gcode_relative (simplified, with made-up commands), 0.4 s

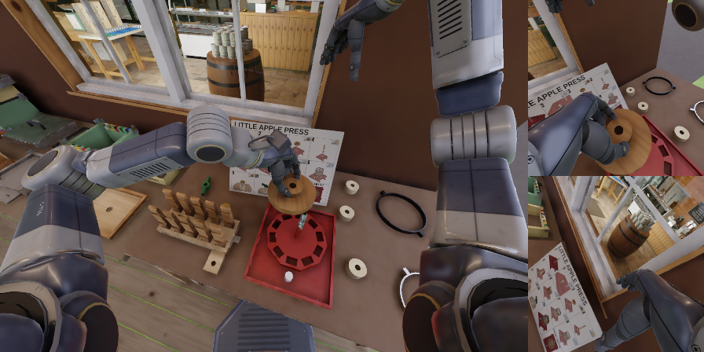R 601 -200 483, 0 0 -100, 94 35 0, 96, tips 15 -12 123, 21 106 124, 4 106 125, -13 107 122, -28 104 102. L 375 -77 298, -25 -39 -89, -84 54 0, 25, tips 15 -20 124, 14 -75 125, 6 -45 63, -10 -43 56, -22 -42 51. Base. Camera 112 -2 641, 65 -2 -76, -2 -100 0

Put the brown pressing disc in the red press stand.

T1 G91 G1 X0.0 Y-0.3 Z0.0
T2 G91 G1 X-37.3 Y-28.9 Z-13.1 A0.3 B-0.1 C-7.3 S10.1
